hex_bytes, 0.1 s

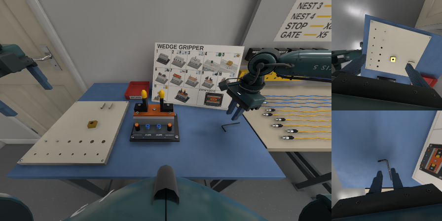R 272 320 318, 0 100 1, -20 -1 98, 24. L -385 186 255, 0 100 1, -1 -1 100, 110. Base. Head 0 43. Camera 1245, 0 68 73, 100 0 0

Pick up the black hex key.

7FA8048717FC80A806C70800800800800800800000800800800800800
